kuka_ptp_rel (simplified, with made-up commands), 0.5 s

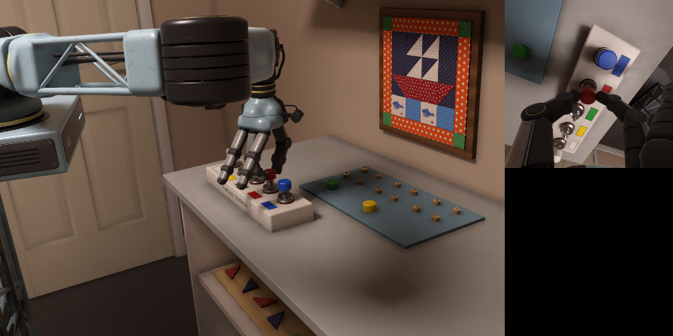R joints 49 87 84 124 -91 83 -142, 581 85 102, 0 0 -100, -80 -60 0, 26, tips 0 -27 176, 30 124 157, 0 22 178, -30 123 159. Torso joints 573. Base. Camera 351 -1066 541, 15 93 -35, 98 -19 -8

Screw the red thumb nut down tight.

PTP_REL {A1 0.03, A2 0.10, A3 0.62, A4 0.05, A5 0.21, A6 0.63, A7 42.26}
GRIP(9.3)
SET_thumb({thumb_x 0.0, thumb_y 7.4, thumb_z -2.0})
SET_index({index_x 0.0, index_y -11.7, index_z 8.8})
SET_middle({middle_x 0.0, middle_y -8.9, middle_z -2.6})
SET_ring({ring_x 0.0, ring_y -12.6, ring_z 9.9})
SET_torso({t1 -3.8})
